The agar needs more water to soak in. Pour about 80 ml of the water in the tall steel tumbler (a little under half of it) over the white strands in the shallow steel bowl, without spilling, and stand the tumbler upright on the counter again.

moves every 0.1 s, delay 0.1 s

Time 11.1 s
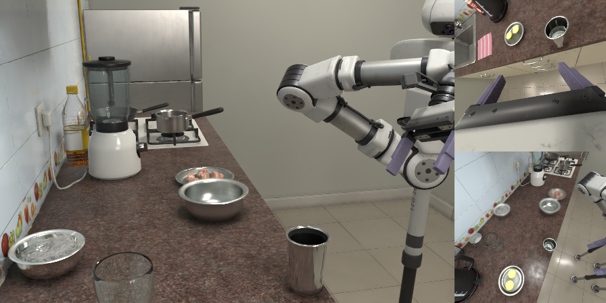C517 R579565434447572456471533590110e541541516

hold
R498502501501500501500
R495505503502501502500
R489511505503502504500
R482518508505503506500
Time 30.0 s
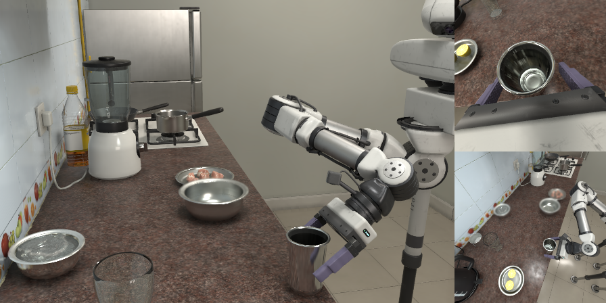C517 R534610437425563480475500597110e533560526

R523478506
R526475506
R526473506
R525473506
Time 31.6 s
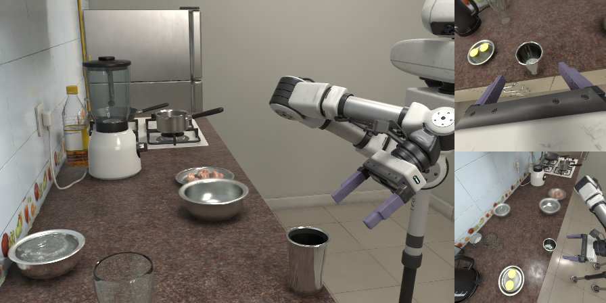C517 R555588442425563481475500597110e538547519

hold
hold
hold
hold
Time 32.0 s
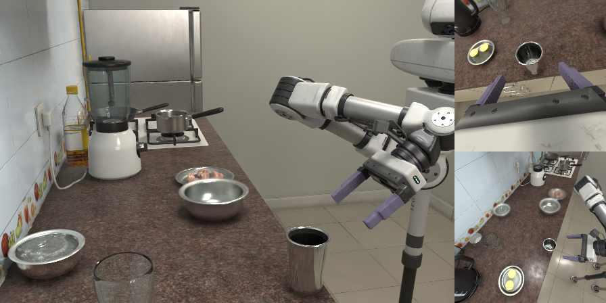C517 R555588442425563481475500597110e538547520

hold
hold
hold
hold
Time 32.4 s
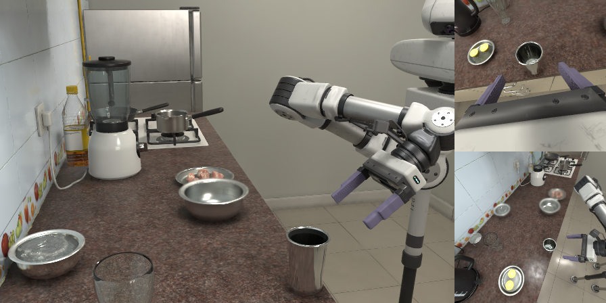C517 R555588442425563481475500597110e538547520

done
